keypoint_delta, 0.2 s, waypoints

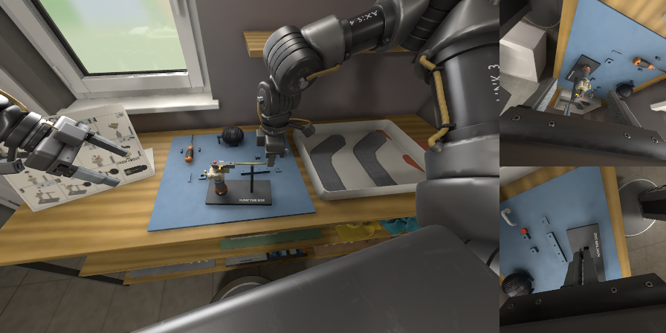R 64 384 347, 1 100 0, 1 0 -100, 5. L -317 300 259, 54 83 16, -28 0 96, 87. Base. Head -16 50. Camera 1401, 0 76 65, 100 0 0

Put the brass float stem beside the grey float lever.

R500504500500500496500500505 L500500500502500500500500499 B500500500 E503500
